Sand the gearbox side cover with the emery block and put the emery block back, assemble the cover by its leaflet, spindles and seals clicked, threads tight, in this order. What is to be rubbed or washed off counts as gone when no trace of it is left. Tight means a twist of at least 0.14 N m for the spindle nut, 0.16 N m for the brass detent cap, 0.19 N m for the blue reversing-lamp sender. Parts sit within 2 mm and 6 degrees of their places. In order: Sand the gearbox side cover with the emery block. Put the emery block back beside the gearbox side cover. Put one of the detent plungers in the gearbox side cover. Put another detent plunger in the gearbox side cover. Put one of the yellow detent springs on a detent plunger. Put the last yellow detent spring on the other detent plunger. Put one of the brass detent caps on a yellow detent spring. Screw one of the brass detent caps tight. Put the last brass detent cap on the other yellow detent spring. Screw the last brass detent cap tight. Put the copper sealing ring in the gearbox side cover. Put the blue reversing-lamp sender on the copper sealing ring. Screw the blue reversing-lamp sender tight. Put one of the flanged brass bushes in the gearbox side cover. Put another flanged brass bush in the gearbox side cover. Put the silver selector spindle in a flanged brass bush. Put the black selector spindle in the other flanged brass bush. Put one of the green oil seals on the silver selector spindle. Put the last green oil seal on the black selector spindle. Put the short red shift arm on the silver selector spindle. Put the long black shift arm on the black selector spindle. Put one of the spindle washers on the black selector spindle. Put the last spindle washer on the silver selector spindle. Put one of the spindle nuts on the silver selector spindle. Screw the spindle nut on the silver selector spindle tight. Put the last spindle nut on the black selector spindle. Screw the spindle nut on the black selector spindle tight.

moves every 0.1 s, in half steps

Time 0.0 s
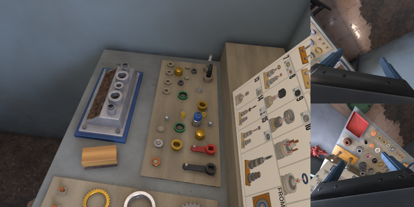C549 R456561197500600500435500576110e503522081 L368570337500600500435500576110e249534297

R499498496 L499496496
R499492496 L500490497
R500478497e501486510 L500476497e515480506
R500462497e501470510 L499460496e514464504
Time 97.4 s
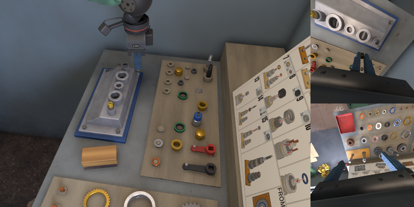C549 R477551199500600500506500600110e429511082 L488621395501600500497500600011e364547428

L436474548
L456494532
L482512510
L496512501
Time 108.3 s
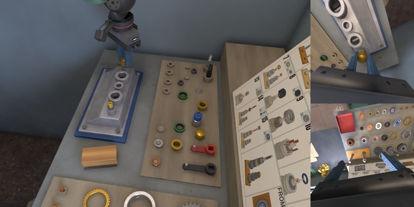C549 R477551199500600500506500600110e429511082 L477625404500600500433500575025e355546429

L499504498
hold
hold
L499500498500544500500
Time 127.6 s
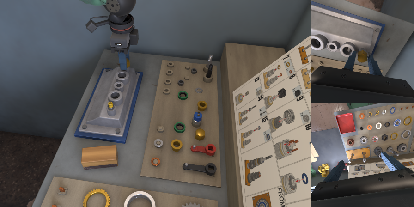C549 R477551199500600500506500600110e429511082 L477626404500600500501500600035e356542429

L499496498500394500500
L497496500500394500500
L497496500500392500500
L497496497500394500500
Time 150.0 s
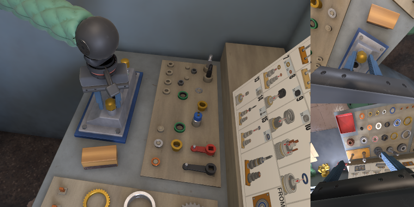C549 R477551199500600500506500600110e429511082 L471627360500600500401500484035e363568426

hold
hold
L497496500502500499465
hold
L496496498500500500500
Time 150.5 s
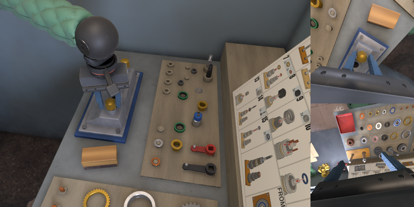C549 R477551199500600500506500600110e429511082 L471626360500600500401500484030e363568426

hold
hold
hold
L493496498500524500500
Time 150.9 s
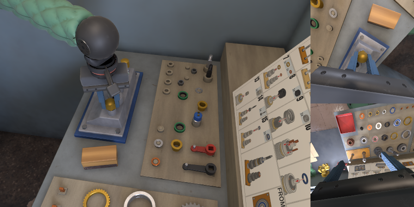C549 R477551199500600500506500600110e429511082 L471626360500600500401501484025e363568426

L493496498500566500500
L493496498500598500500
L493496498500606500500
L493496498500608500500
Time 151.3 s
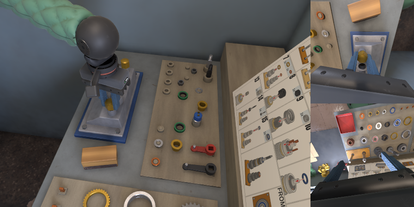C549 R477551199500600500506500600110e429511082 L471626360501600500410500544025e363566426

L493496498500608500500
L493496498501608502500
L493496498501608502500
L493496498500608500500
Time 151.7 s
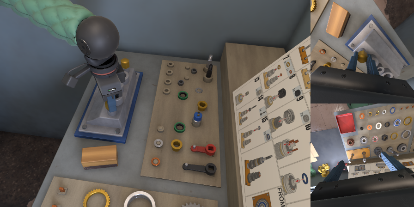C549 R477551199500600500506500600110e429511082 L471626360501600500469500595025e363565426

L493496498500608500500
L493496498500608500500
L493496498500610500500
L493496498500608500500
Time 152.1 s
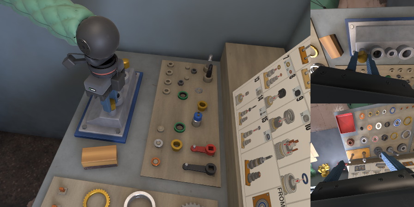C549 R477551199500600500506500600110e429511082 L471627360500600499547500588025e363563426

L493496498500608500500
L493496498500608500500
L494496500500610500500
L494496500500608500500
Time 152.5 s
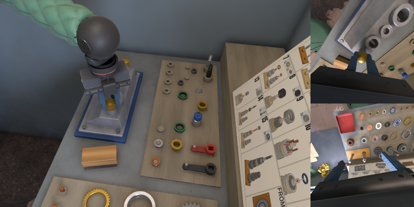C549 R477551199500600500506500600110e429511082 L471627360500600499593500537025e363563426

L494496500500610500500
L494494500500606500500
L494494500500606500500
L494494500500608500500
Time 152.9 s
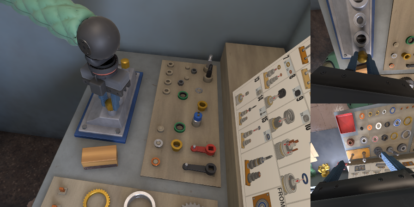C549 R477551199500600500506500600110e429511082 L471627360499600500586500450025e364562426

L494494500500610500500
L494494500500608500500
L494494500500606500500
L494494500500606500500
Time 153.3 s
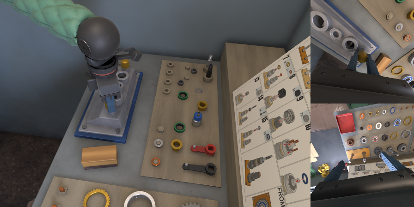C549 R477551199500600500506500600110e429511082 L471627360500600500523500403025e364562427

L494494500500608500500
L494494500500584500500
L494494500500542500500
hold
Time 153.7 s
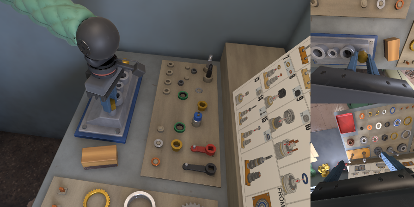C549 R477551199500600500506500600110e429511082 L471627360500600501466500406025e364561427

hold
L494494500500500500510
hold
L496494498
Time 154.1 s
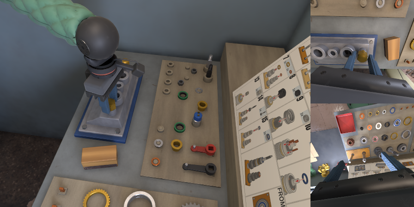C549 R477551199500600500506500600110e429511082 L471627360500600501466500406035e364560427

hold
L499498498500494500500
L499498498500456500500
L499496498500414500500
